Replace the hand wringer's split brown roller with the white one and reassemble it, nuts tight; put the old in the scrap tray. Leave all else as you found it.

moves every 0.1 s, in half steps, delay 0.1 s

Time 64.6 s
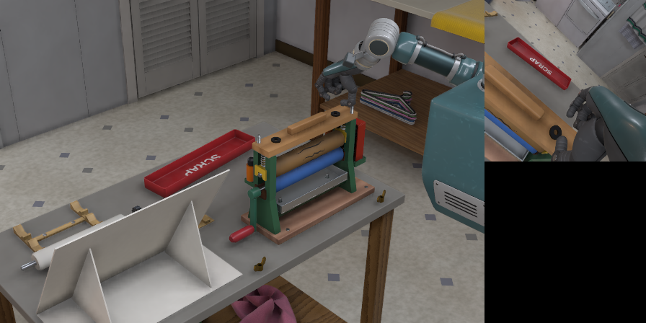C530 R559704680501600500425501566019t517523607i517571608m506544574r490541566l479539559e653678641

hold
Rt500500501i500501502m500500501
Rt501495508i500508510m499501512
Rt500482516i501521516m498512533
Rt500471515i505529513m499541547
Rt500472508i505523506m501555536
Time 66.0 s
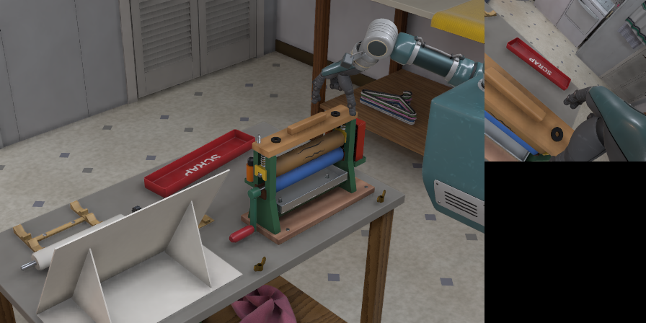C530 R558704679501600501426501567089t515494624i523597626m507599625r490541566l478539560e652679642

R454484458500510500500t500511500i501489500m500488500
R454484456500510500500t500512500i500490500m500488500
R454484456500510500500t500513500i500489500m500488500
R454486458500508500500t500502500i500499500m500499500
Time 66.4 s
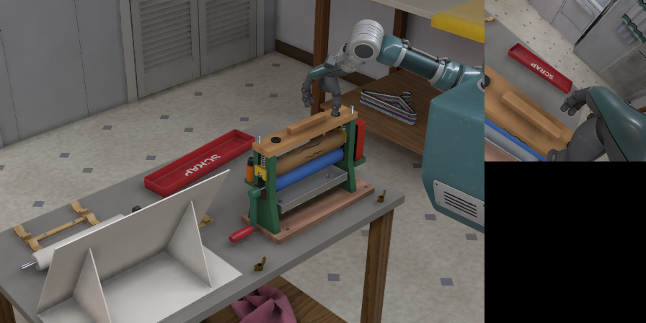C530 R548701671501600500431500573055t515512625i524581626m506582625r490541566l478539560e640681642

R462488464500506500500t500506499i500497499m500497499r500500499l501500499
R473490474500506500500t500501500i500497500m500496500r500499500l501500500
R486494485t500504500m500495500
Ri500499500m500500501r500500501
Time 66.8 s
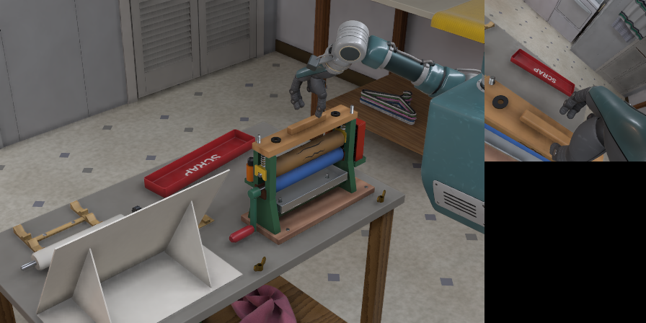C530 R541699665501600500434501575045t515517624i524577625m506578625r490540565l479539559e633682642

Rt500508499i499496499m500498499r500501499l500500499
Rt500501500i500499500m500499500r499500500l499500500
Rt500499500l499500500
R499504496t500502500i500496500m500496500r500500501l500500501
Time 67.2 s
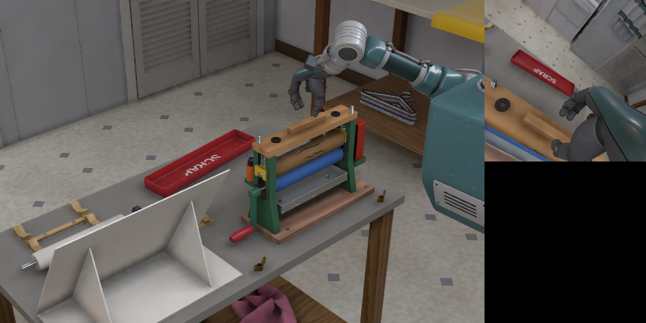C530 R540699665501600500435501576037t515522624i523573625m506575625r490540565l479539559e632682642

R501516498t500504500i500495500m500495500l501500500
R501528498i500495500m500495500
R502536500t500503500i500495500m500496500
R500534498t500503500i500495500m500495500
